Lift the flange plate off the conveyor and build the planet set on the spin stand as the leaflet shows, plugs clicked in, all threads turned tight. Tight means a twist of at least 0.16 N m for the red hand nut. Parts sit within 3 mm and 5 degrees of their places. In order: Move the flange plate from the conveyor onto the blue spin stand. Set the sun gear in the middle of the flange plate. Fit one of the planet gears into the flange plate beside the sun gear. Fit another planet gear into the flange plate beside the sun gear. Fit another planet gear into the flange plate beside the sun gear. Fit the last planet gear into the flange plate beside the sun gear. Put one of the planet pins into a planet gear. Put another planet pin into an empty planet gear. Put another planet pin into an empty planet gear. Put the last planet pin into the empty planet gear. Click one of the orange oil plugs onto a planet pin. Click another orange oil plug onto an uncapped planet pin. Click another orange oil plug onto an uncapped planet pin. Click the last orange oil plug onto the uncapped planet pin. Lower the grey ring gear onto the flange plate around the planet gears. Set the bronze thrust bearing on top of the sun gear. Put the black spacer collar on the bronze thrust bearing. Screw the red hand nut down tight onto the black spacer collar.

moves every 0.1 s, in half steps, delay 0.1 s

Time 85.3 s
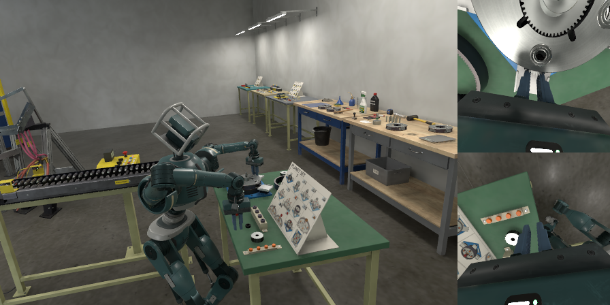C517 R500673537500600500401500484014e439594501 L533689725501600501418500557014e458644736

L497500495
hold
hold
L500496502
L506490509
L506470509e509484502
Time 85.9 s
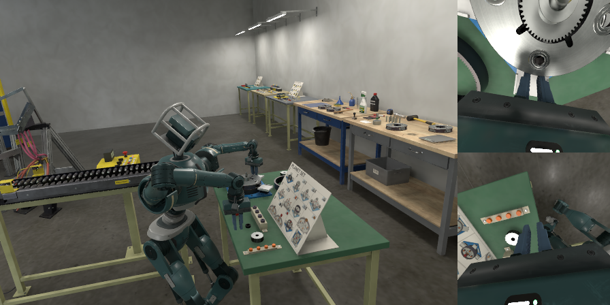C517 R500673537500600500401500484014e439594501 L532688724500600500418500557014e458643736

L506456507500500500540e507470502
L517454510500502500540e517458504
Re498500500 L536462520502504500540e533462502
L560478534504508499540
L579494544505510497540
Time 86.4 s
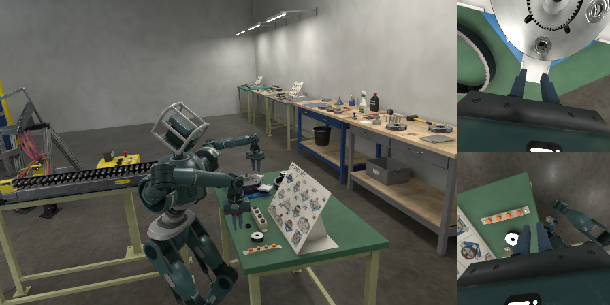C517 R500673537500600500401500484014e439594501 L536679727500600501419500558033e462636737

L589506549505512497540
L591512551505512495500
L591518551505512495500
L591524551507512494500
L591528549507512496500
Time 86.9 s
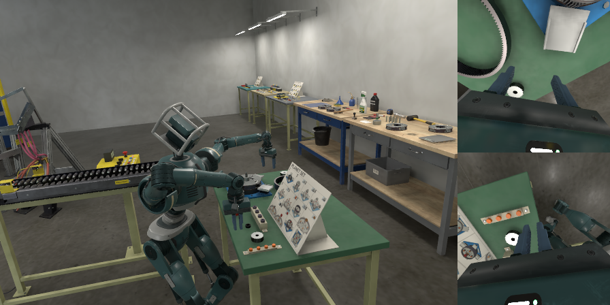C517 R500673537500600500401500484014e439594501 L560680739504600503425500567078e483634735

L589532549507512496500
L585540548507512494500
L578546546505510495500
L556552533505506497500
L534556520505504497500
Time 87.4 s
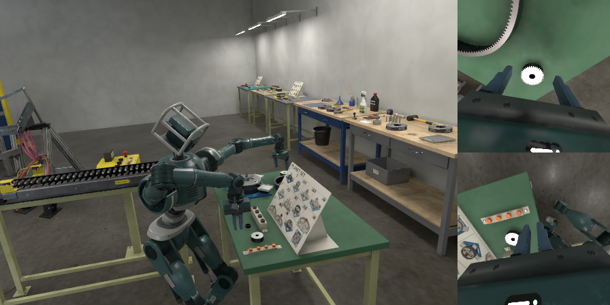C517 R500673537500600500401500484014e439594501 L583690752508600506433501574082e507637726

L514550513
L503540505
L500524502
L500508500500500500500
hold
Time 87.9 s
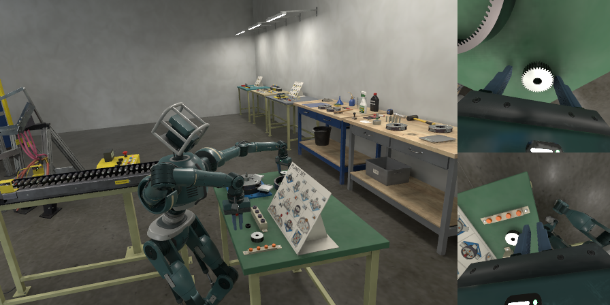C517 R500673537500600500401500484014e439594501 L587702754509599508434500575082e513639721

hold
L496498507500500500486
L493496512500500500460
L494498510500500500460
L497500503500500500460
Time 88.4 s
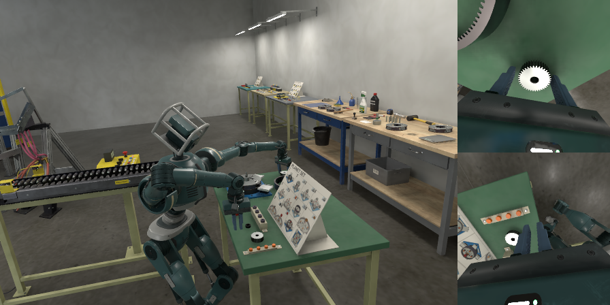C517 R500673537500600500401500484014e439594501 L586701756509599508434500575061e512639722

L500500500500500500460
L500500500500500500490
L500500500500500500490
L500496500500500500490
L500482500
L500464500
L500446500
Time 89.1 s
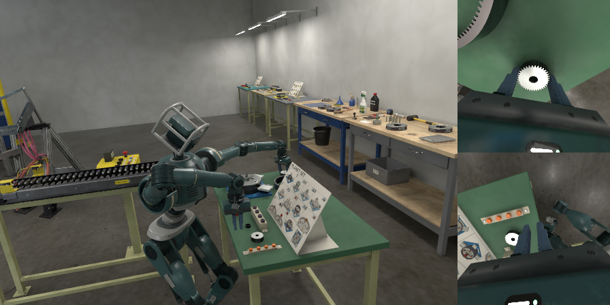C517 R500673537500600500401500484014e439594501 L586699756509599508434500575056e512639722

L500438500
L500446498
L500460498
L500478500
hold
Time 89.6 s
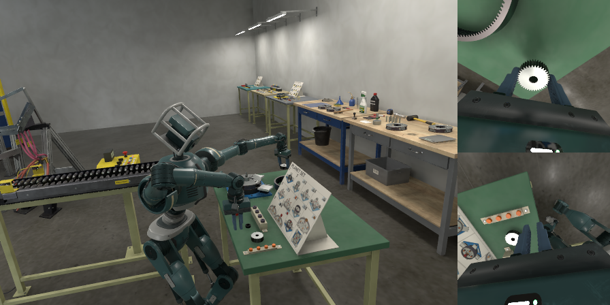C517 R500673537500600500401500484014e439594501 L586687756509599508434500575056e512637722

hold
B500500501
B499502506
B498505515
B498509526
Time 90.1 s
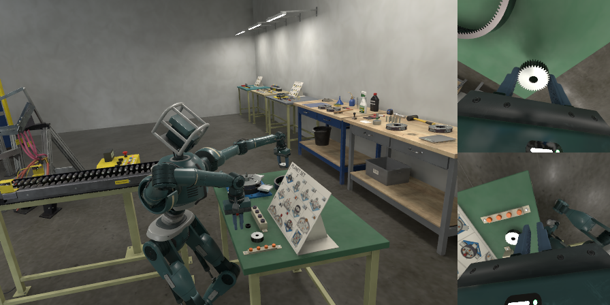C517 R501673538500600500401500483014e440594501 L584686758509599508433500575056e511637723

B497512537
B495515547
B494517556
B493520564
B492522569
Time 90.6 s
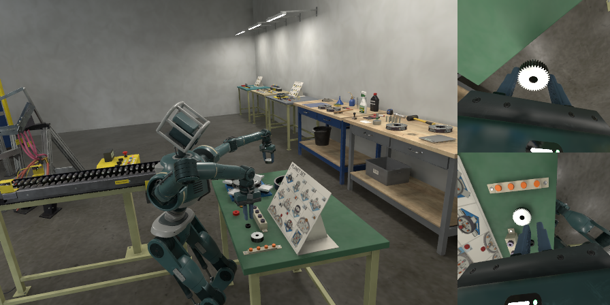C517 R515673560500600500406500467014e458594511 L559686791508599509422500562056e495637741

B492523573
L500496500 B491524577
B491524579
B491524579
B492524576
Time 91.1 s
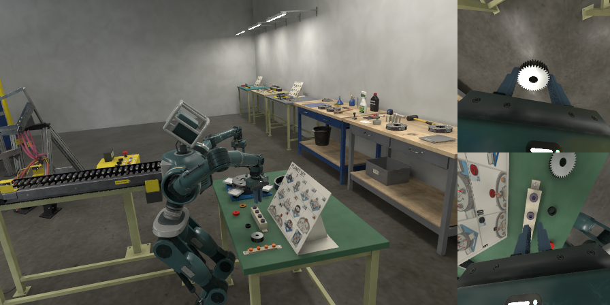C517 R528673600499600500419499441014e487594538 L505686835505599511407500538056e459637769

B492523573
B492521568
B493519562
B494517555
B495515546
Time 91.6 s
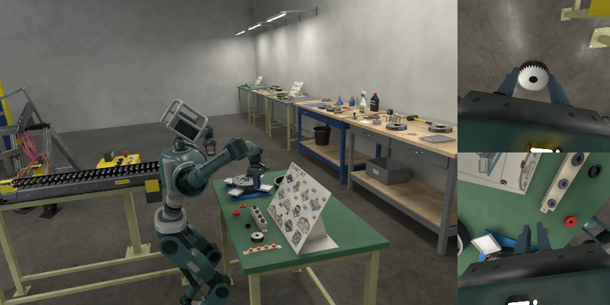C517 R529673639500600500437499422014e507594569 L447686860502599512401500512056e418637784

B497512536
B498508526
B499504515
hold
hold
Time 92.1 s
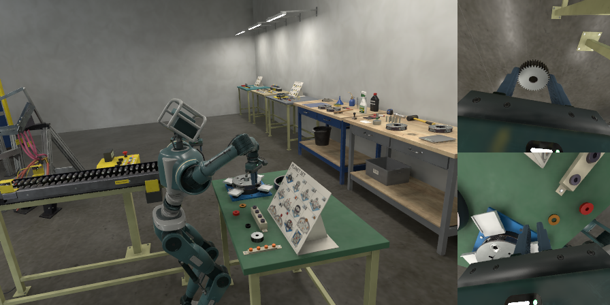C517 R527673654500600500445499416014e513594585 L422686865501599512400500502056e398637787

hold
hold
hold
R497502472500494498540 L503472495
R495504439500488498540 L505444488
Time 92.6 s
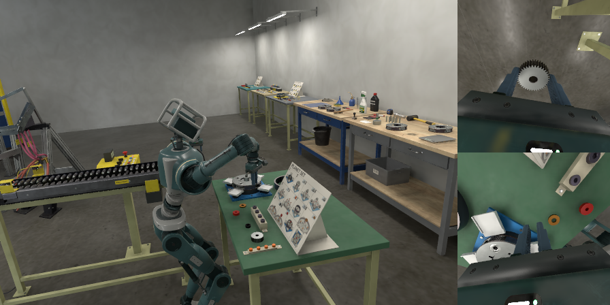C517 R527673652500600499447500415019e512594583 L423685865500599512400500502056e398637787

R493506407499482496540e484536405 L511416470500502500500
R492506387497478497540e476562380 L519404454500504500500
R492508374497476497540e458576368 L530408432500506500500
R491508370499474494536e440590369 L538422414500508500500
R489508367497474495500e423598377 L544446398500508498500
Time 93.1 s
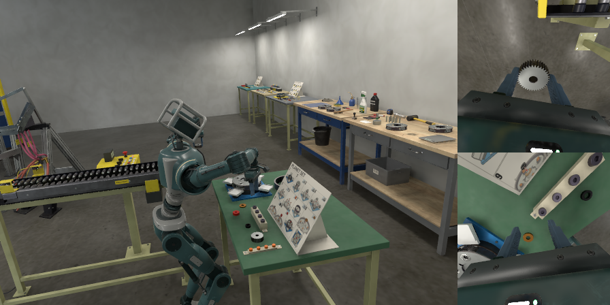C517 R525675626503600499463500407060e506606558 L428664853501599512400500506056e393635786

R488510365497474495500e406604392 L550466388500510498500
R489508367497474495500 L551486384498512500500
R489508369497474495500 L552500381498512500500
R489510369497474497500 L552510379498512499500
R488512371497474497500e385600472 L552514379496512499500
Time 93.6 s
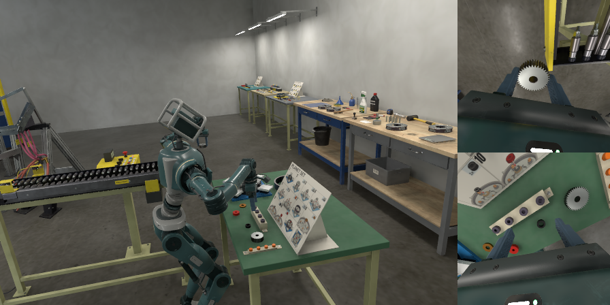C517 R521678587509600500489501401082e474643529 L442659820502599513401500516056e380635781

R489514385497478497500e397560485 L552514381496512499500
R492516403497482497500e413524491 L552514381498512500500
R496520427497486497500e433504495 L550512380498512500500
R496524445498488499500e448500497 L549512378498512499500
R500532467e465500499 L550512380498512499500
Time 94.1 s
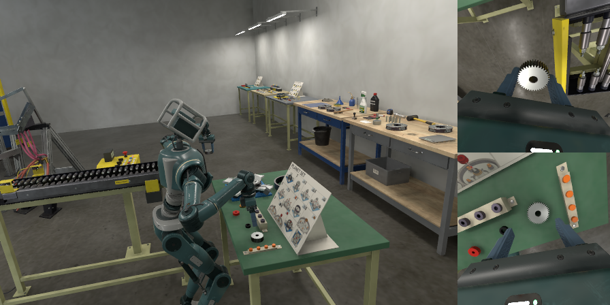C517 R519682565511599500504500400082e454652527 L454662792503599513403500526056e382636782

R500538484500498498500 L549512378496512501500
R500526494 L548512380496510501500
R500508498 L548512380498510499500
L547512378498512500500
L547512377496512501500e620490510
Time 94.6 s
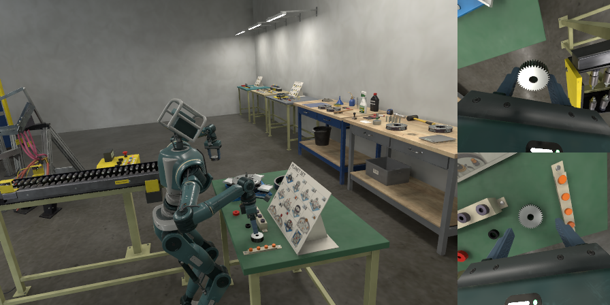C517 R519688562512599500507500400082e448652527 L467665760505599512407500536056e399635787

L545510377496512501500e628484500
L543510379498512500500e635482488
L545512377498512500500
L545512377498510500500e640478460
L543512379498510500500e632468443
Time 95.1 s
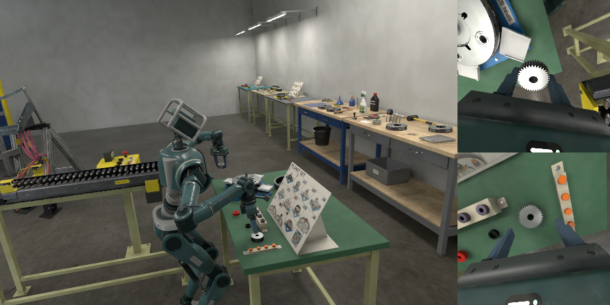C517 R519688562512599500506499400082e448652527 L481669725506599511411500546056e442630783

L543512379498510500500e627476430
L543516378498510500500e620484420
L543518378498510500500
L541522380498510500500
L540528382498508500500
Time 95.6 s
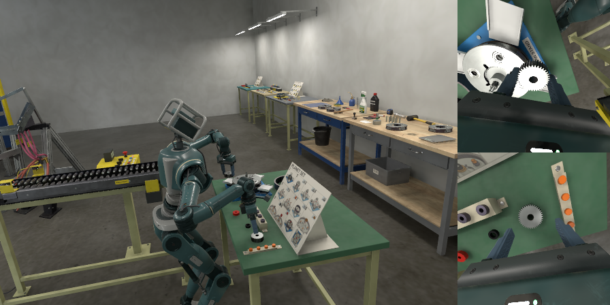C517 R519688562512599500506499400082e448652527 L491673696507599511416500554056e468626766

L532536399498506500500
L523540420498504500500
L512544451
L504544476
L500528492
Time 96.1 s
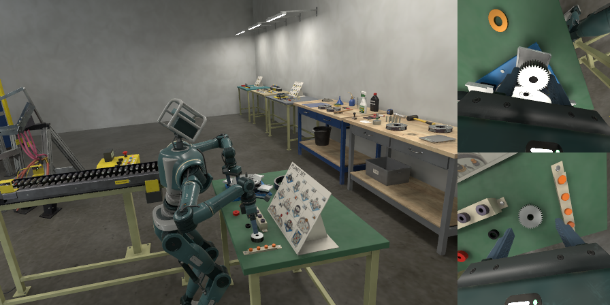C517 R519688562512599500506500400082e448652527 L498685676507599510418500557056e484631745

hold
hold
hold
L508512508
L517524516
L517524518
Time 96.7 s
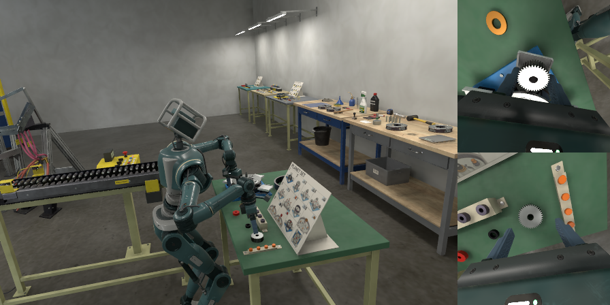C517 R519688561512599500506500400082e448652527 L499687676507599510418500557056e484633745

L515518519
L517518527
L521518532
L514518523
L507522513500498498511
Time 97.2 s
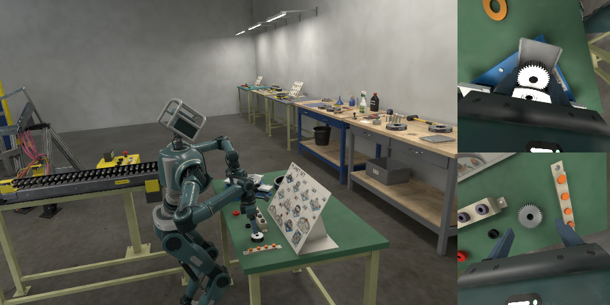C517 R519688561512599500506500400082e448652527 L503689681507599510418500557056e482634749

hold
hold
hold
L496504501500502500500
L495494497
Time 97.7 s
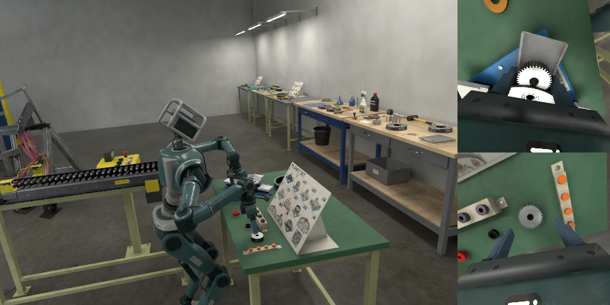C517 R519688561512599500506500400082e448652527 L504691682507599510417500556066e481635750

L489484490499500502500
L483486475493500504500
L474496461487502507500
L474504461488500509500
L477506469488500509500
